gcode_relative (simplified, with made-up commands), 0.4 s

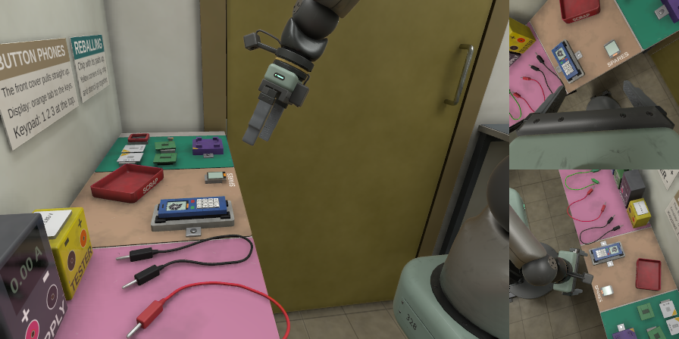R 311 -301 122, 41 7 -91, -40 -88 -25, 110. Camera 416 246 302, -16 -90 -41, -99 16 3

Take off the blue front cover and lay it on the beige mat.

G91 G1 X53.2 Y38.7 Z-12.3 A-2.4 B-8.5 C14.0 S110.0
